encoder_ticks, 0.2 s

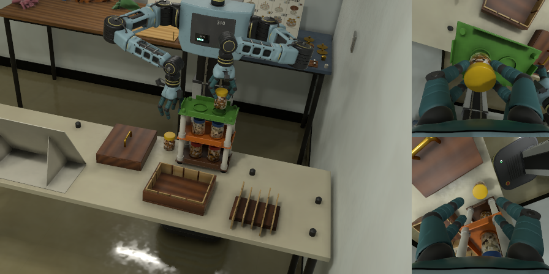R joints 87 38 -103 115 82 -78 -76, 391 -99 194, -1 0 -100, -90 44 0, 54, tips 19 -35 131, 19 35 131, -19 35 131, -19 -35 131. L joints 90 39 -80 110 -86 100 -2, 426 113 344, 0 0 -100, 29 -96 0, 33, tips 19 24 130, 19 -25 131, -19 -25 130, -19 23 130. Torso joints 798. Base. Camera 2050 323 1247, -82 -13 -56, -21 97 9
3039,2477,871,3356,2975,1166,1188,54,19,-35,131,19,35,131,-19,35,131,-19,-35,131,3075,2495,1142,3304,1065,3182,2026,33,19,24,130,19,-25,131,-19,-25,130,-19,23,130,798,0,0,2048

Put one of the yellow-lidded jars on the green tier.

3007,2471,854,3340,2937,1195,1217,54,19,-35,131,19,35,131,-19,35,131,-19,-35,131,3075,2495,1142,3304,1066,3183,2027,18,18,1,121,22,11,113,-16,10,112,-16,-10,114,798,0,0,2048
